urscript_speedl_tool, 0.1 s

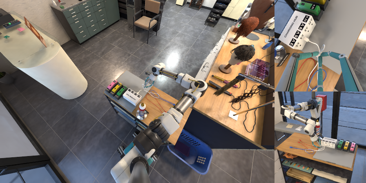R 88 940 599, -41 90 -14, 57 37 73, 5, tips 0 -12 199, 5 4 197, -7 4 199. Base. Head -42 60. Camera 1026, 0 87 49, 100 0 0

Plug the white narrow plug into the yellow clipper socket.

speedl(in_tool([0.147, -0.052, 0.059, 0.67, 0.43, 0.45]), a=5)
rq_move(255)
set_thumb([0.000, 0.012, 0.000])
set_index([-0.008, -0.010, -0.001])
set_middle([0.000, 0.000, 0.000])
set_base([0.000, 0.000, 0.00])
set_head([0.00, 0.00])
